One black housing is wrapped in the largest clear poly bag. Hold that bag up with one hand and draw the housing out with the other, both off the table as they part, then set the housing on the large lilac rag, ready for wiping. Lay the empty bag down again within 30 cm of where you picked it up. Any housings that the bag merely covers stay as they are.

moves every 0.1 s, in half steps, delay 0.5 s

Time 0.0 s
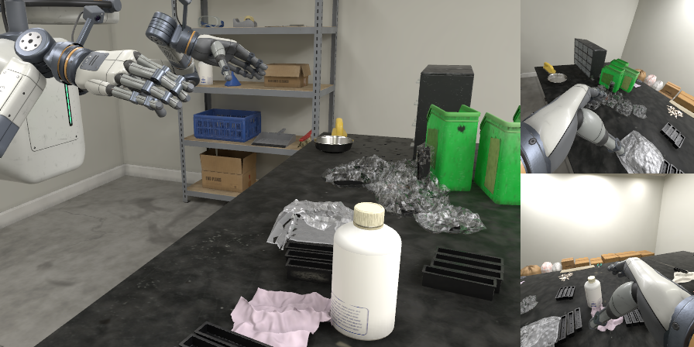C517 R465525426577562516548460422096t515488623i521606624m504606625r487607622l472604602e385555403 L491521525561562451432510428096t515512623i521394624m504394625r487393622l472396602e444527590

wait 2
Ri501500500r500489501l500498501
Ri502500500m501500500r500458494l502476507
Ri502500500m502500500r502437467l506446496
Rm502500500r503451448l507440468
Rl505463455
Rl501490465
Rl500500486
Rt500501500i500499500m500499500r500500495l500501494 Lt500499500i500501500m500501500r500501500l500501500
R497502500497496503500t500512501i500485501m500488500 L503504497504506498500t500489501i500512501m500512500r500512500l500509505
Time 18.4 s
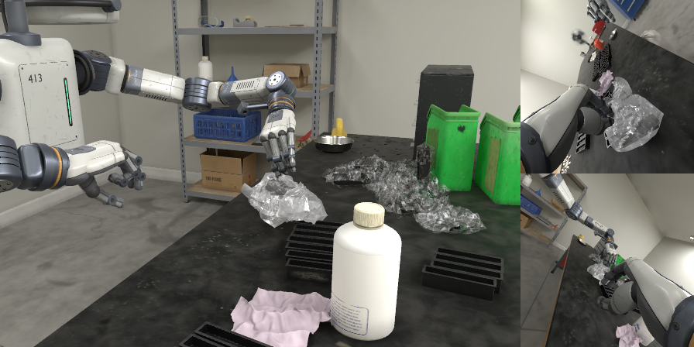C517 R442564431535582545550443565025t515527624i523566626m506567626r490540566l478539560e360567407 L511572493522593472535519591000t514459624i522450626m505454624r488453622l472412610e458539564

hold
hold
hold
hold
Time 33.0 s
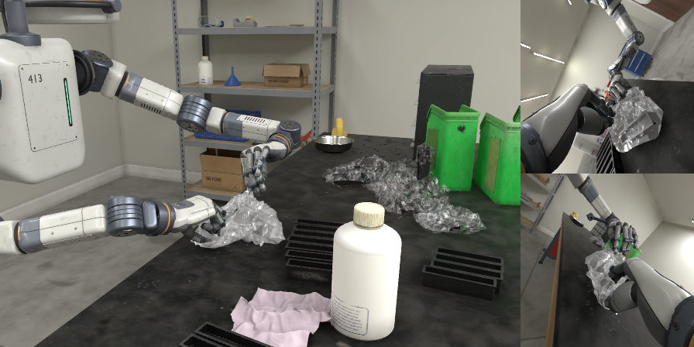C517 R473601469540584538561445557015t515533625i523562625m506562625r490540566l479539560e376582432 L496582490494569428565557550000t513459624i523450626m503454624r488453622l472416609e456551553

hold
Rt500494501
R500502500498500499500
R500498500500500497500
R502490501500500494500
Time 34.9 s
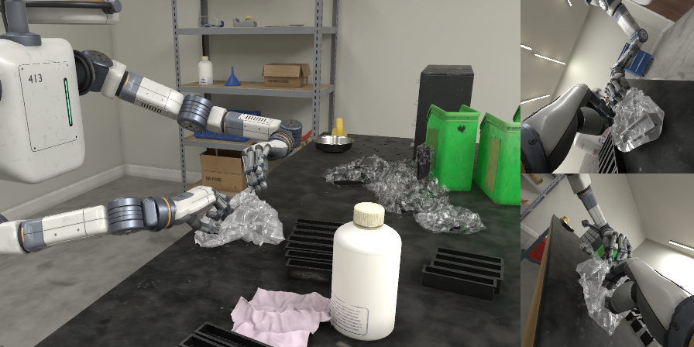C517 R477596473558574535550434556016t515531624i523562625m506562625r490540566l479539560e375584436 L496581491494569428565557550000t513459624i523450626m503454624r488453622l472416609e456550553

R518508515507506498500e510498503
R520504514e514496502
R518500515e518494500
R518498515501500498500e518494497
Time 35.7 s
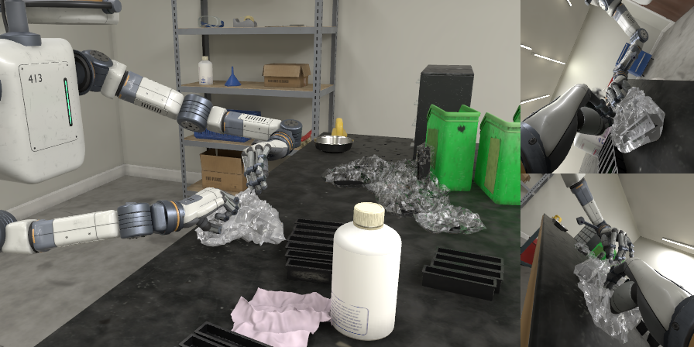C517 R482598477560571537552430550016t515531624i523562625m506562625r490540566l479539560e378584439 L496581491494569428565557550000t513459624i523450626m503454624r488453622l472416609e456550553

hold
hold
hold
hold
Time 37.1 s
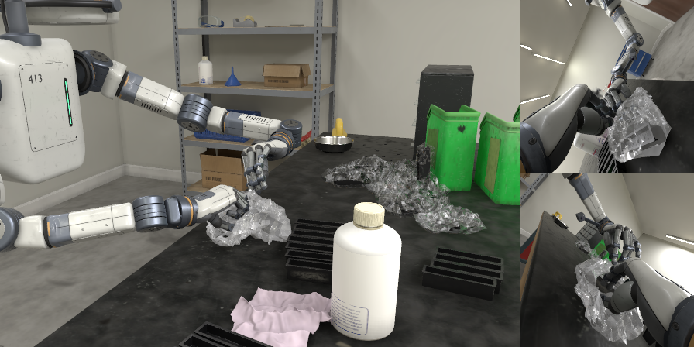C517 R488598481558574536555433550016t515531624i523562625m506562625r490540566l479539560e384581435 L496581491494569428565557550000t513459624i523450626m503454624r488453622l472416609e456550553

R500504500
Rt500499501
hold
Rt500498501
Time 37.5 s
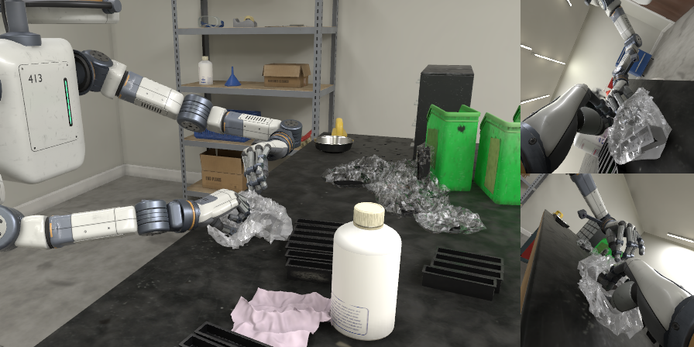C517 R488601482557574536555433550015t515532624i523562625m506562625r490540566l479539560e385580434 L496581491494569428565558550000t513459624i523450626m503454624r488453622l472416609e456550553

Rt500497501
hold
Rt500496501 L502500501
R500502500499500502500 L505500504498498499500
R500502500499500504500t500495501 L506500508497498497500
R502504501499500504500 L508502512495496496500
R502504501499500504500 L511500515494494495500
R500504500498500506500t500494501 L511500515494494495500
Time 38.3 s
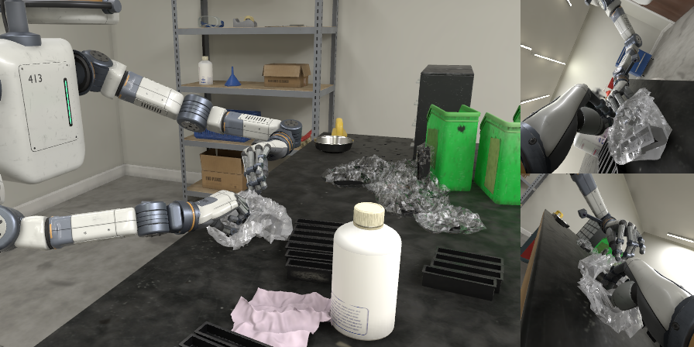C517 R488601481557574536555433550014t515534624i523562625m506562625r490540566l479539560e385580434 L496581491494569428565557550000t513459624i523450626m503454624r488453622l472416609e456550553

R502504501498500506500 L512500513495496496500
R502504501499500507500t500493501 L512500513495496496500
L509500511495496496500
R500504500499500504500t500493501 L507502511497496497500
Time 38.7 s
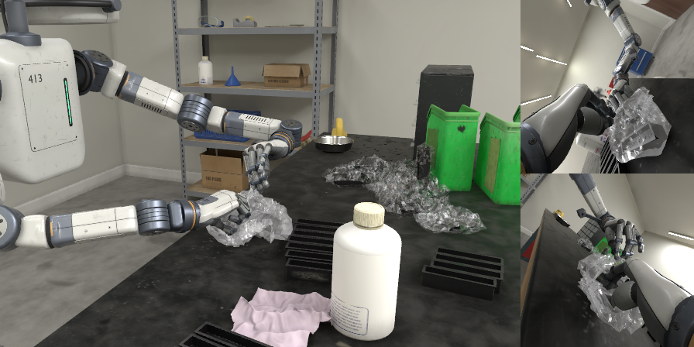C517 R488601481556575536556434550014t515534624i523562625m506562625r490540566l479539560e386580433 L498581492497568426565557550000t513459624i523450626m503454624r488453622l472416609e456550554

hold
Rt500492501 L502500501500500497500
hold
Rt501492502 L500500500500500500500
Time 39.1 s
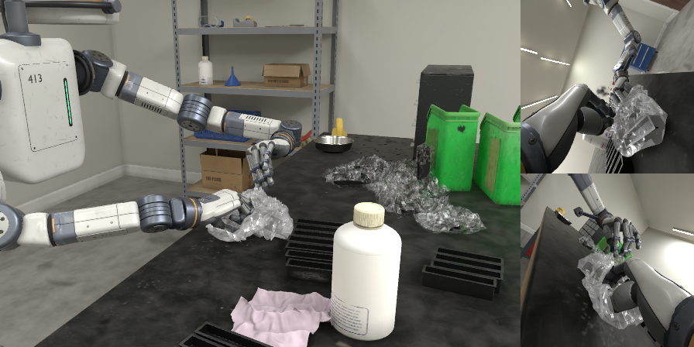C517 R488602481552578535559437551014t515533624i523562625m506562625r490540566l479539560e387579432 L500581495502564424565557550000t513459624i523450626m503454624r488453622l472416609e456550555

Rt501495501i500501500
Ri498504500m498504499
Ri499509502m498506501
Ri498509501m499509502
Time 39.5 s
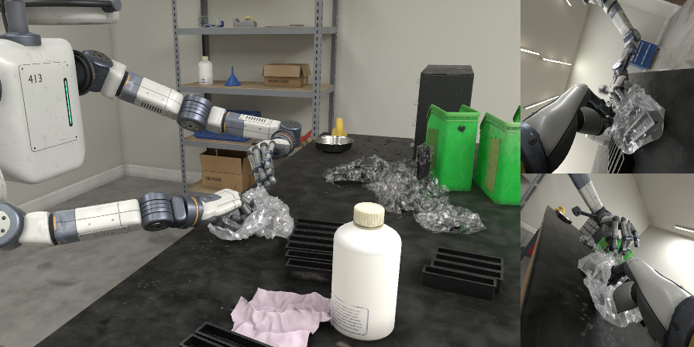C517 R488602482551579534560439551014t515533624i523562625m506562626r490540566l479539560e388578432 L501581496505563423566556550000t513459624i523450626m503454624r488453622l472416609e456551556

Ri498509501m500509502
Ri499509501m500509502
Ri500509501m500509502
Ri500509500m500509501
Ri500509500m500509501
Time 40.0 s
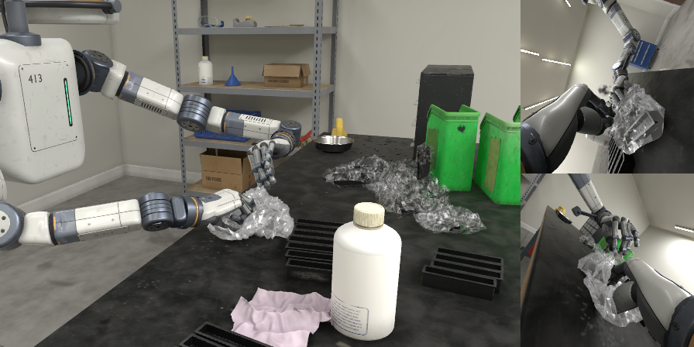C517 R488602481551579534560439551020t515533623i522569627m504567626r490540566l479539560e388578432 L501581496505563423566556550000t513459624i523450626m503454624r488453622l472416609e456551556

Ri500509500m500509501
Ri500509499m500509500
Ri500509499m500509500
Ri501509499m500509500
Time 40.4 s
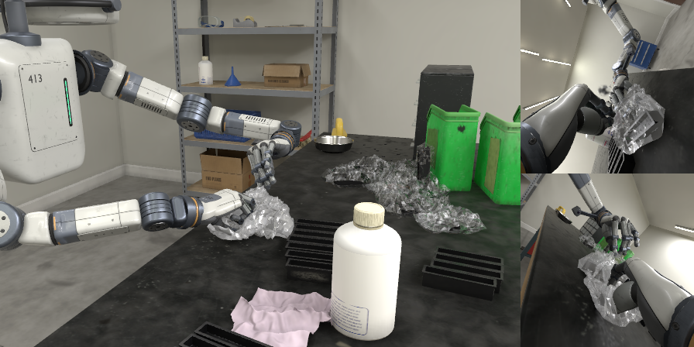C517 R488602481551579534560439551032t515533623i521580628m504579629r490540566l479539560e388578432 L501581496505563423566556550000t513459624i523450626m503454624r488453622l472416609e456551556

Ri501509498m500509499
Ri500504499m500504498
Ri500508497m500509498
Ri501509497m500509498
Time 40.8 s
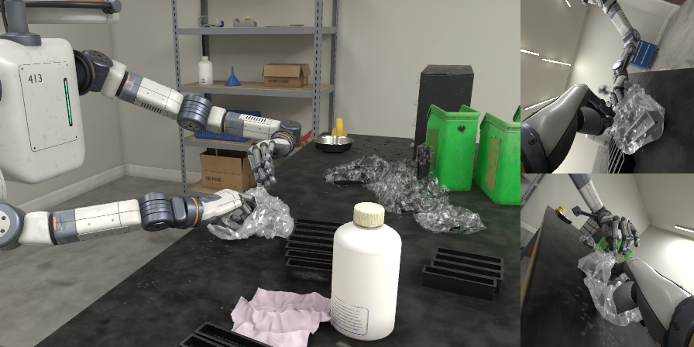C517 R488602481551579534560439551043t515533623i521592627m504590629r490540566l479539560e388578432 L501581496505563423566556550000t513459624i523450626m503454624r488453622l472416609e456551556

Ri501509497m500509498
Ri501508497m500509498
Ri500506497m500509497
Rm500509497
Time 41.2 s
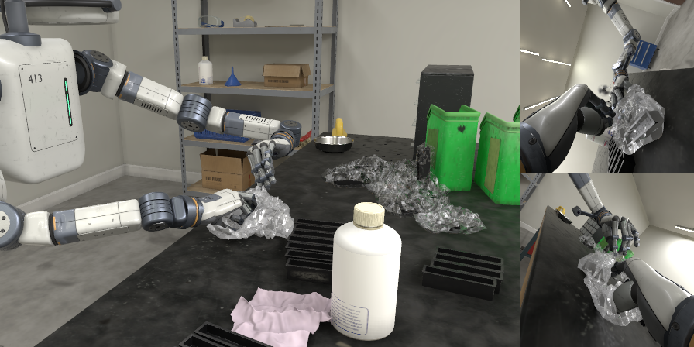C517 R488602481551579534560439551053t515533623i521601625m504599628r490540566l479539560e388578432 L501581496505563423566556550000t513459624i523450626m503454624r488453622l472416609e456551556

Ri500504498m500509497
Ri500504498m500508497
Rm500506497
Ri501503498m500505498
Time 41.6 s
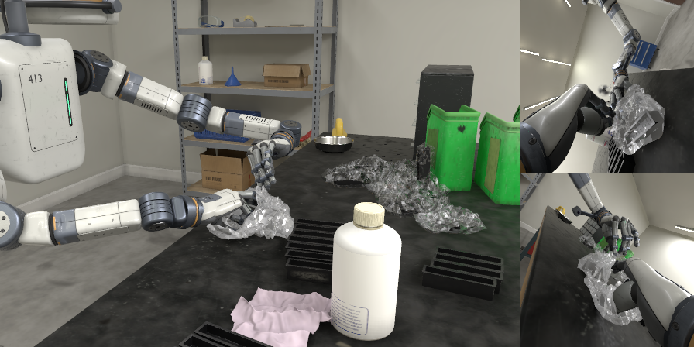C517 R488602481551579534560439551065t515533623i522613621m504612626r490540566l479539560e388578432 L501581496505563423566556550000t513459624i523450626m503454624r488453622l472416609e456551556

Ri501505497
Ri501506497
hold
hold
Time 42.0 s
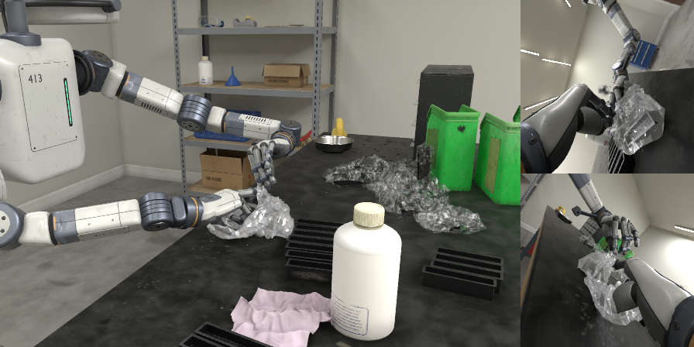C517 R488602481551579534560439551072t515533623i522616620m504623622r490540566l479539560e388578432 L501581496505563423566556550000t513459624i523450626m503454624r488453622l472416609e456551556

Ri500501499
Ri499497502m500495502
Ri499498501m500494502
hold
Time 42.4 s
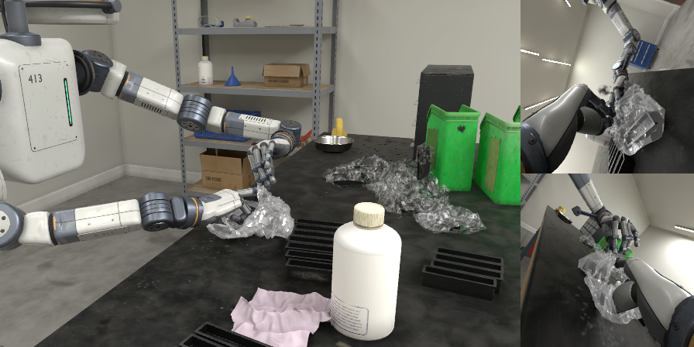C517 R488602481551579534560439551076t515533623i523622616m504626620r490540566l479539560e388578432 L501581496505563423566556550000t513459624i523450626m503454624r488453622l472416609e456551556

hold
hold
hold
hold
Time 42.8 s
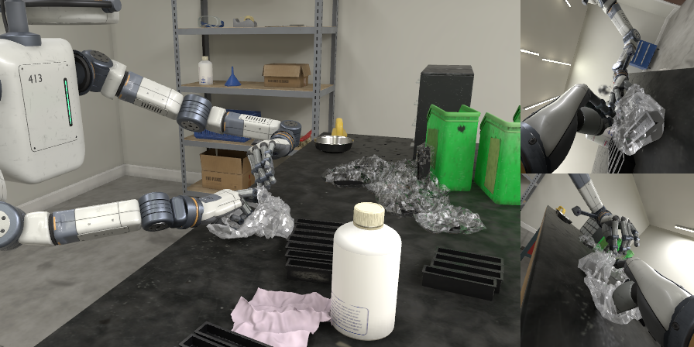C517 R488602481551579534560439551073t515534623i523619618m504624621r490540566l479539560e388578432 L501581496505563423566556550000t513459624i523450626m503454624r488453622l472416609e456551556

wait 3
R499504502497500503500
R500504503496500507500
R500504503494500513500
R502504504490500518500
R502504504489500519500
R503504503489500519500
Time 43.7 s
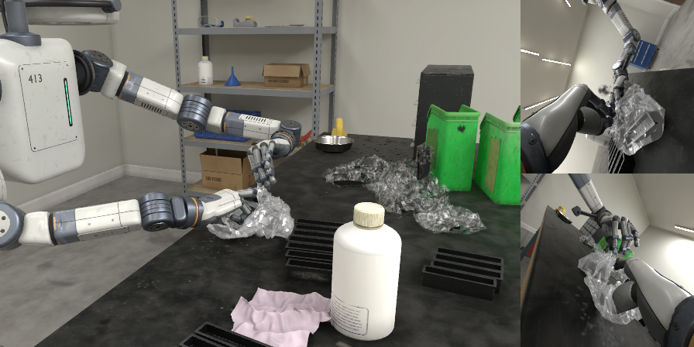C517 R488602481551579534560439551072t515533623i522619618m504621622r490540566l479539560e388578432 L501581496505563423566556550000t513459624i523450626m503454624r488453622l472416609e456551556

R503504503489500519500
R502504504489498519500
R502504504489498519500
R502504504489498519500
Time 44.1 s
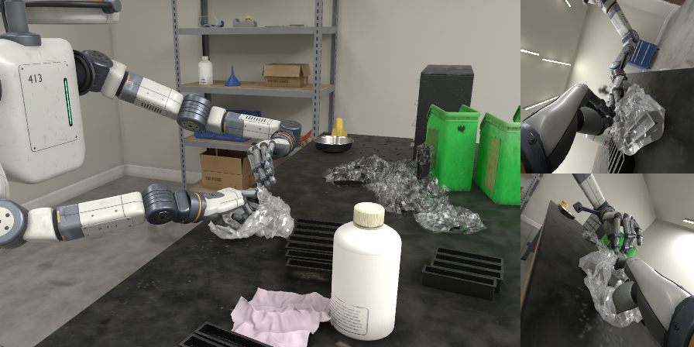C517 R488602482545584530565446554072t515533623i522619618m504621622r490540566l479539560e390577432 L501581496505563423566556550000t513459624i523450626m503454624r488453622l472416609e456551556

R500504503493498515500
R500504503494500510500
hold
hold
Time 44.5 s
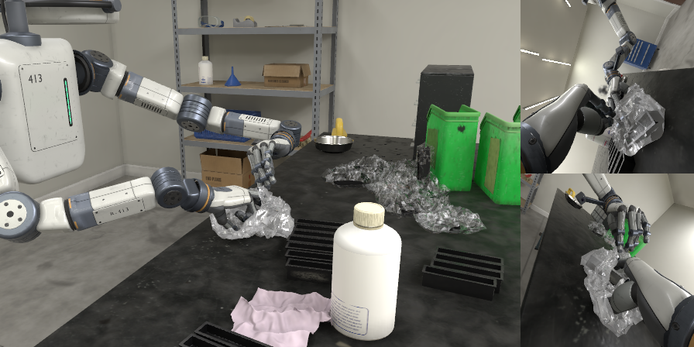C517 R489602482533592523571460557072t515533623i522619618m504621622r490540566l479539560e396574433 L501581496505563423566556550000t513459624i523450626m503454624r488453622l472416609e456551556

hold
R498502499497498503500
R500500500493498505500
R500496500489500507500
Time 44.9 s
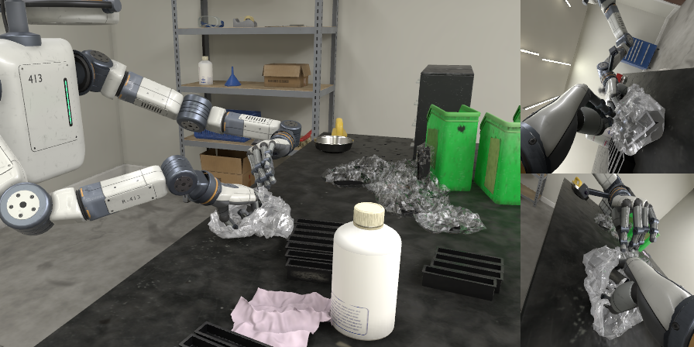C517 R489603482522596517575472560072t515533623i522619618m504621622r490540566l479539560e401571434 L501581496505563423566556550000t513459624i523450626m503454624r488453622l472416609e456551556

R499492502485500508500
R500490503484498507500
R500488503482498509500m500499501
R500490500484500510500
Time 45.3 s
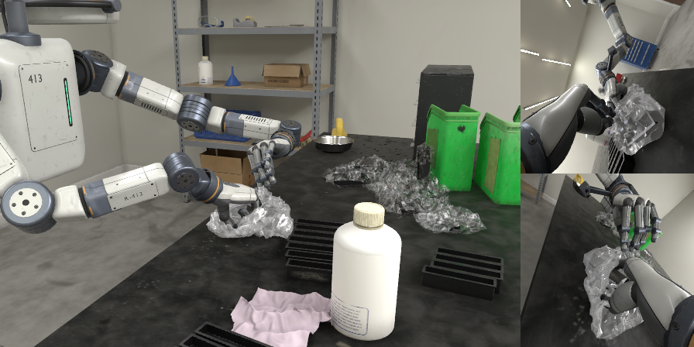C517 R489602482520597515575474561073t515532624i522619618m504621622r490540566l479539560e401571434 L501581496505563423566556550000t513459624i523450626m503454624r488453622l472416609e456551556

R500490500484500510500m500498501
R500492500486500507500m500499500
R500494500492500504500
Rm500501499
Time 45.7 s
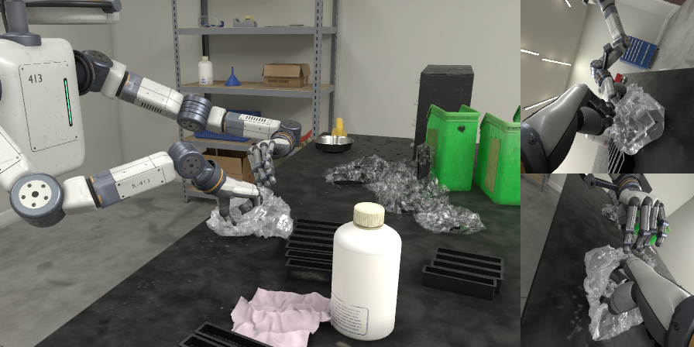C517 R489601482515599505576486564077t516528625i522619618m504621622r490540566l479539560e405568435 L501581496505563423566556550000t513459624i523450626m503454624r488453622l472416609e456551556

hold
R500500500m500501500
hold
hold
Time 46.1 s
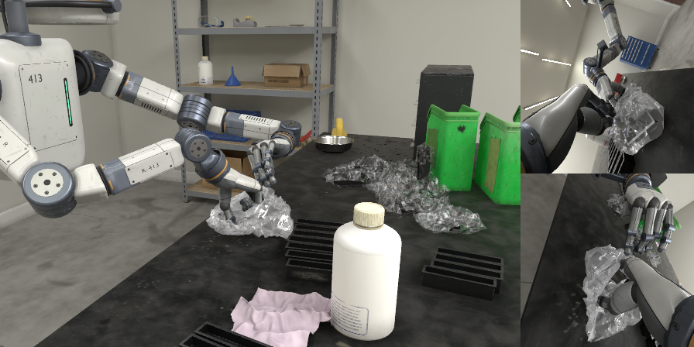C517 R488599481509599494577497564077t516528625i522619618m504619623r490540566l479539560e410564437 L501581496505563423566556550000t513459624i523450626m503454624r488453622l472416609e456551556

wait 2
Ri500497502m500494501
Ri500496502m500491503
Ri499494503m500491503
Ri499493503m500492502
Ri499496502
Ri500496502m500496500
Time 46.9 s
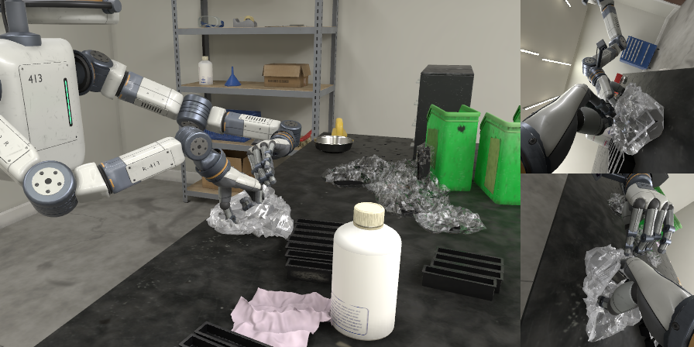C517 R488599481509599493577498564077t516528625i522619618m504620623r490540566l479539560e410563437 L501581496505563423566556550000t513459624i523450626m503454624r488453622l472416609e456551556

Ri500496502m500497500
Ri500494502
Ri500492503m500497499
Ri500491503
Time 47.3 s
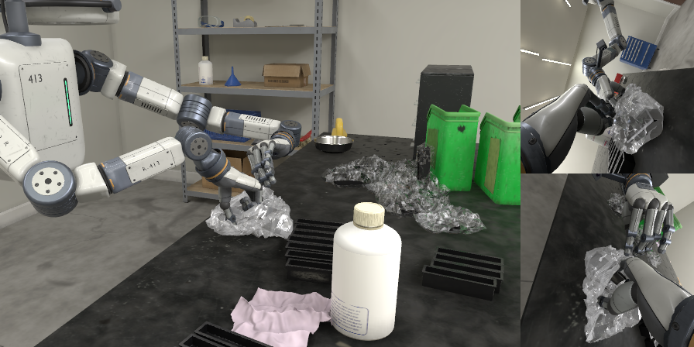C517 R488599481509599493577498564069t516528625i521614621m504610626r490540566l479539560e410563437 L501581496505563423566556550000t513459624i523450626m503454624r488453622l472416609e456551556

Ri500495502
Ri500493502
hold
Ri501498500
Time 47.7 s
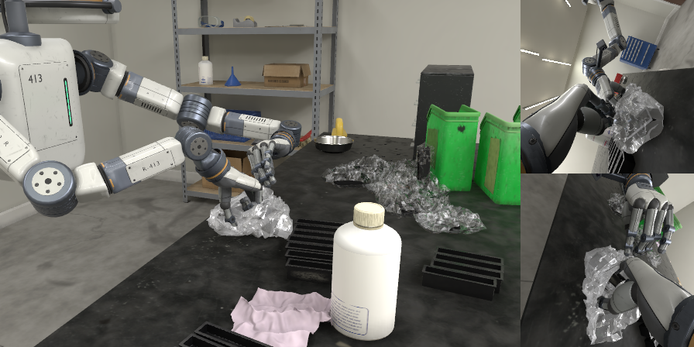C517 R488599481509599493577498564064t516528625i521608623m504605626r490540566l479539560e410563437 L501581496505563423566556550000t513459624i523450626m503454624r488453622l472416609e456551556

Ri501501499
Ri501505498
Ri500503499
Ri499499500
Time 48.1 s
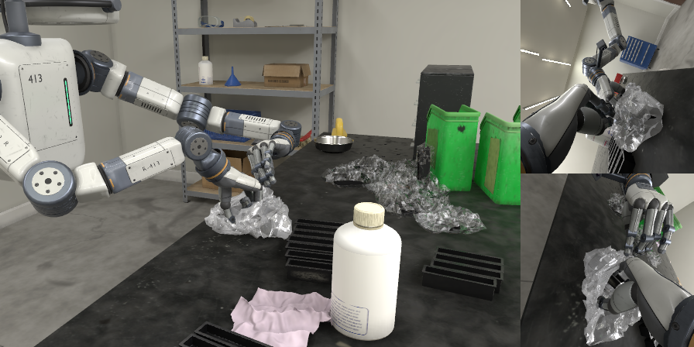C517 R488599481509599493577498564059t516528625i521601626m504603625r490540566l479539560e410563437 L501581496505563423566556550000t513459624i523450626m503454624r488453622l472416609e456551556

Ri499497501
Ri499497501
Ri500498501
hold
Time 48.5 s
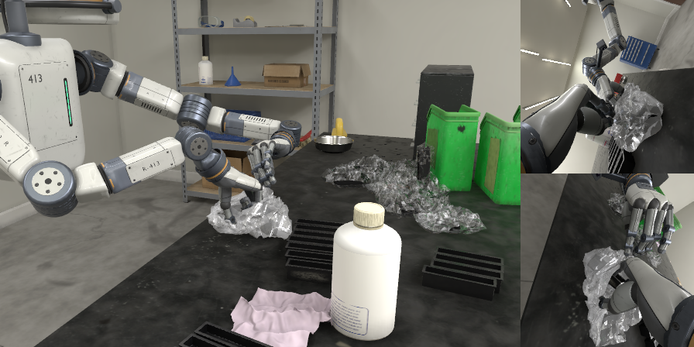C517 R488599481509599493577498564059t516528625i522601625m504602625r490540566l479539560e410563437 L501581496505563423566556550000t513459624i523450626m503454624r488453622l472416609e456551556

Ri500498501
Rm500500501
Ri500499500
Ri501503499
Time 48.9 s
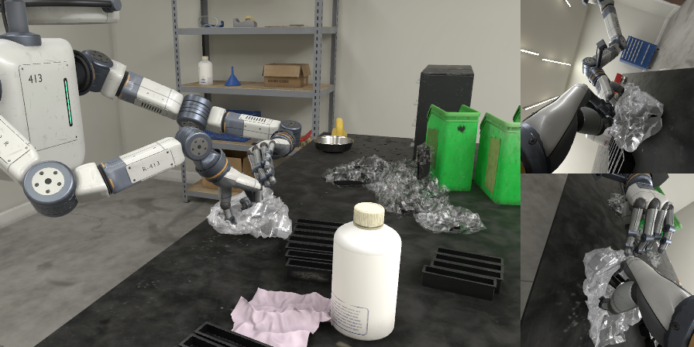C517 R488599481509599493577498564059t516528625i521600626m504603625r490540566l479539560e410563437 L501581496505563423566556550000t513459624i523450626m503454624r488453622l472416609e456551556

Ri501506498m499501500
Ri501504499m499501499
Ri500501500m500500499
hold
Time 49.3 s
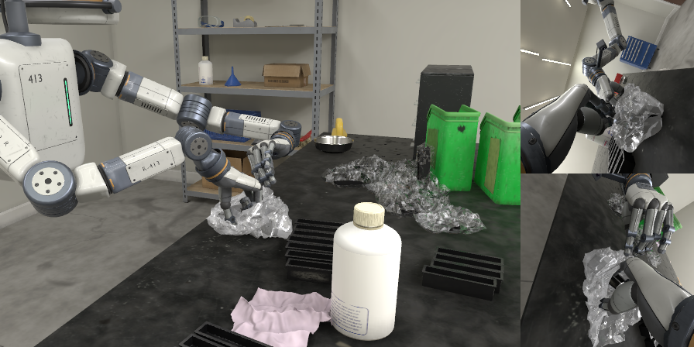C517 R488599481509599493577498564058t516528625i521599626m504602626r490540566l479539560e410563437 L501581496505563423566556550000t513459624i523450626m503454624r488453622l472416609e456551556

Ri499498500
hold
hold
Ri500499501
